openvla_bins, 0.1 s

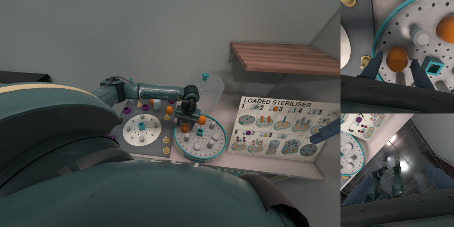R 394 85 244, 0 66 75, 80 45 -39, 110. L 80 66 608, -1 68 74, 96 23 -19, 59. Base. Head 36 49. Camera 597, 0 -66 -75

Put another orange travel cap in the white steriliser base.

128 128 128 128 128 128 255 127 120 124 130 127 127 138 128 128 128 128 128
